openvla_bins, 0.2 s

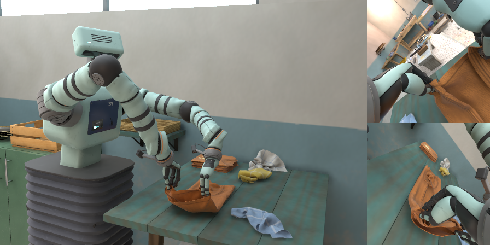R -43 227 1222, -3 99 17, 62 -11 77, 0, tips 13 25 104, 17 36 103, 4 34 102. L 73 238 1166, -2 99 16, 23 -15 96, 0, tips 10 -37 104, 19 -44 106, 4 -42 105. Base. Camera 1324, 3 -99 -16

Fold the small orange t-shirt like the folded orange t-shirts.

130 115 135 128 124 128 1 128 128 128 128 128 128 128 128 128 133 115 135 128 129 128 0 128 128 128 128 128 128 128 128 128 128 128 128
